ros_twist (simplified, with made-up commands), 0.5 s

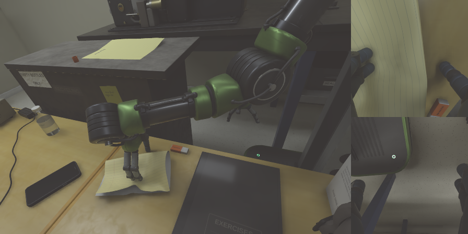R 275 -69 587, -11 -8 -99, 99 -5 -10, 126, tips 0 -75 146, 12 74 147, -12 74 147. L 545 457 777, 1 -2 -100, 19 -98 2, 93, tips 0 52 145, 12 -59 146, -12 -58 146. Camera 252 729 1219, 38 -70 -60, -91 -38 -13

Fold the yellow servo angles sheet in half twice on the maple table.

right_twist: {linear: {x: 0.000, y: 0.000, z: 0.000}, angular: {x: 0.00, y: 0.00, z: 0.00}}
right_gripper: {position: 0.126}
right_thumb: {thumb_x: 0.000, thumb_y: 0.000, thumb_z: 0.000}
right_index: {index_x: 0.000, index_y: 0.000, index_z: 0.000}
right_middle: {middle_x: 0.000, middle_y: 0.000, middle_z: 0.000}
left_twist: {linear: {x: 0.000, y: -0.005, z: 0.006}, angular: {x: 0.00, y: 0.00, z: 0.00}}
left_gripper: {position: 0.095}
left_thumb: {thumb_x: 0.000, thumb_y: 0.000, thumb_z: 0.000}
left_index: {index_x: 0.000, index_y: 0.010, index_z: 0.002}
left_middle: {middle_x: 0.000, middle_y: 0.008, middle_z: 0.002}
